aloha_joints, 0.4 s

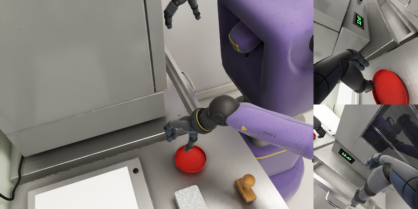R joints 126 28 -82 128 84 -98 99, 407 -71 1093, 0 0 -100, 100 0 0, 83, tips 17 -11 104, 26 92 107, 7 92 107. L joints 92 63 -86 112 75 -48 -15, 548 258 914, 30 16 -94, -47 88 0, 41, tips 16 -12 105, 26 -69 106, 7 -69 106. Torso joints 265. Camera 694 669 1551, -15 -66 -73, -95 30 -8
[1.602, 1.106, -1.499, 1.962, 1.313, -0.844, -0.269, 0.50, 0.016, -0.012, 0.105, 0.026, -0.069, 0.106, 0.007, -0.069, 0.106, 2.193, 0.487, -1.423, 2.228, 1.472, -1.719, 1.721, 1.00, 0.017, -0.011, 0.104, 0.026, 0.092, 0.107, 0.007, 0.092, 0.107, 0.265]

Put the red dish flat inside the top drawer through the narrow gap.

[1.535, 1.092, -1.520, 1.974, 1.204, -0.792, -0.212, 0.33, 0.016, -0.019, 0.105, 0.026, -0.060, 0.107, 0.007, -0.060, 0.107, 2.193, 0.487, -1.423, 2.228, 1.472, -1.719, 1.721, 1.00, 0.017, -0.011, 0.104, 0.026, 0.092, 0.107, 0.007, 0.092, 0.107, 0.265]
